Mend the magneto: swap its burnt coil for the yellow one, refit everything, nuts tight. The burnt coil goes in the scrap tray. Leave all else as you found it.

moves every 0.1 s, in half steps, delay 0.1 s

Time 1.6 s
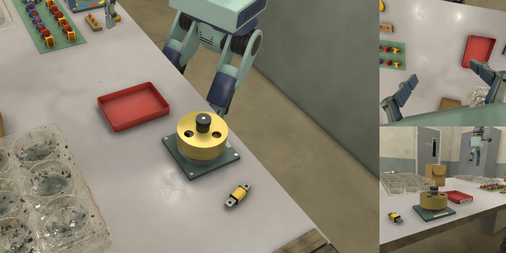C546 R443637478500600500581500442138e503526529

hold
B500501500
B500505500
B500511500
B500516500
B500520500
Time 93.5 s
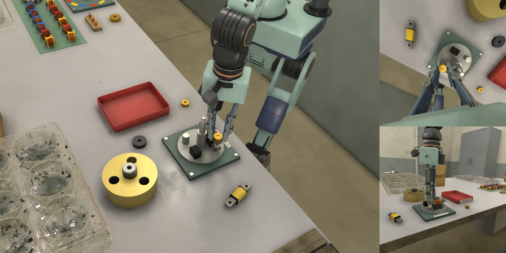C546 R530667406500600500403500523021e563541466

hold
R500500500500450500500
R500500500500402500500
R500500500500386500500
R502500501500386500500
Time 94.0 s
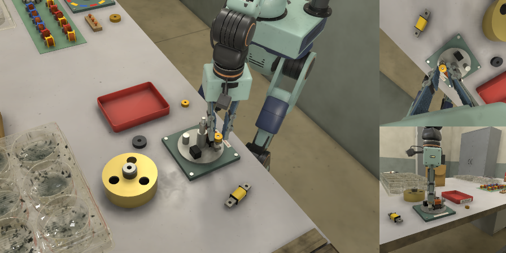C546 R530667406500600500403500476021e560540467

R502500501500386500500
R502500501500386500500e461496513
R502500501501384498500
R502500501501384498500
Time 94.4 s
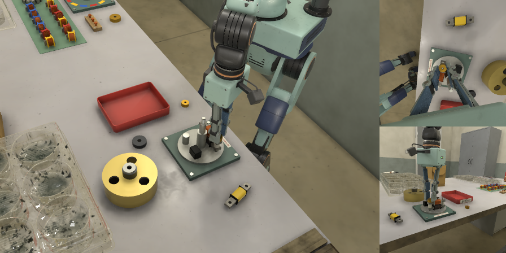C546 R530667406499600500466500406021e551539470

R502500501501384498500
R502500501501384498500
R502500501501384498500
R502500501501384498500
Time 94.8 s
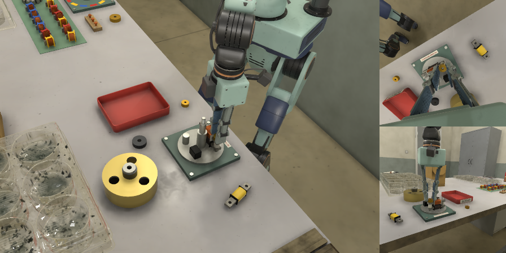C546 R531667406500600499550500414021e544540472

R501500502502384499500
R501500502502384499500
R501500502501386498500
R499500502500384500500e460510512
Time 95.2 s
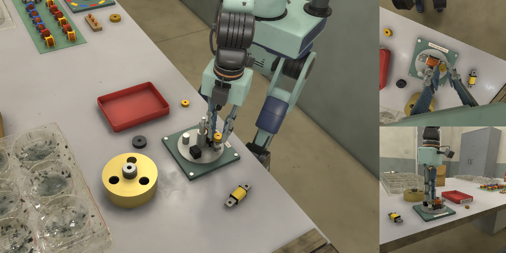C546 R531667406500600500599500483021e537541474

R499500502500382500500
R499500502502384499500
R499500502502386501500
R499500502500384500500
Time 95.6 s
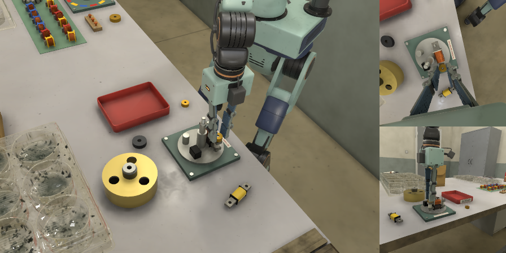C546 R531667406500600500582500557021e531543476

R499500502501386498500
R499500502502384499500
R499500502502384499500e456524511
R498500499501384498500
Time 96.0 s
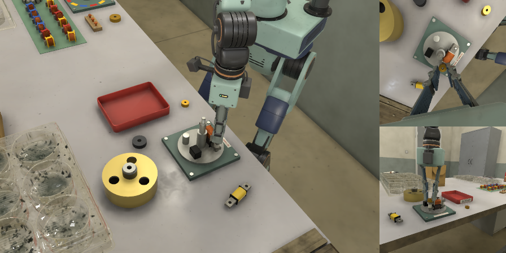C546 R531667406500600500510500600021e523546478

R498500499501384498500
R498500499500386500500
R498500499500386500500
R498500499500384500500
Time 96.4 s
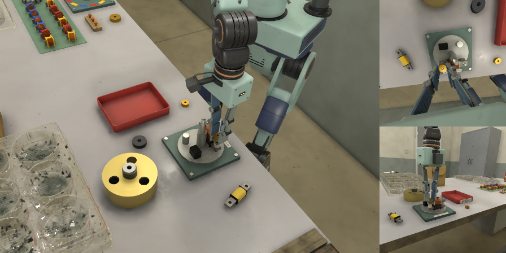C546 R531667406500600500429500571021e515552480

R500500500500386500500e461534508
R501500498500392500500
R501500498500432500500
R501500498500474500500
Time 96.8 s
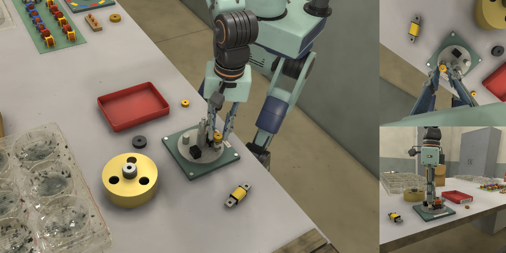C546 R531667406500600500400500499021e507558482

hold
hold
R501500498500500500510
R501500498500502500507
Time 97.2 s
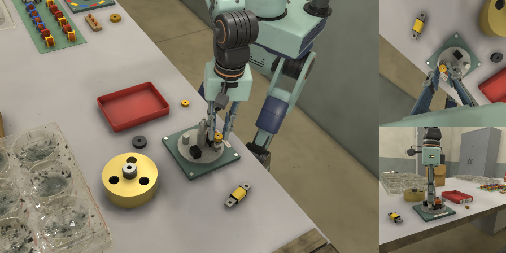C546 R531667406500600500400500494022e506559482

R500500500
hold
R500500500500508500500
R500500500500548500500
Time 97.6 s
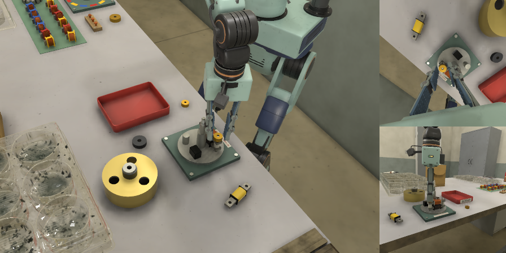C546 R531666406500600500400500496029e506559482

R500500500500592500500
R502498501500612500500
R502498501500614500500
R500498500500614500500
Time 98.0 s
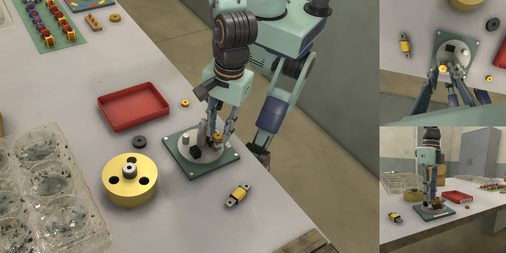C546 R531666406500600500419500559029e511554481

R500500500499616502500e533476494
R499500502499616502500
R499500502500616500500
R500500500500614500500
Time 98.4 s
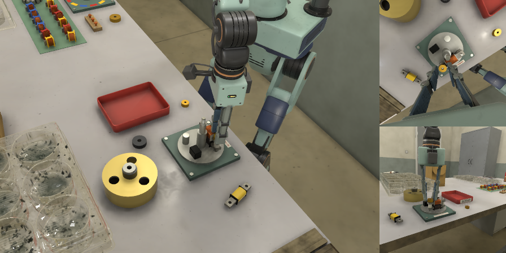C546 R531666406500600500505500600029e521547479

R501500498500614500500
R500500500499614502500
R499500502499618502500
R500500500500616500500
